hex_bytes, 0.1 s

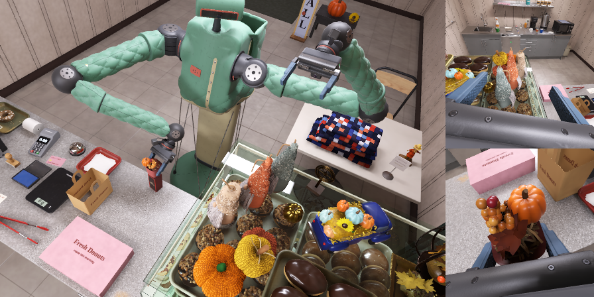R -197 1147 803, -45 69 -57, -78 1 63, 65. L 284 473 648, -53 35 -77, -78 16 61, 110. Camera 1313, 9 76 64, 99 -12 0

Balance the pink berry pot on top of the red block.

7DD80381980080080077D800800800800800800000
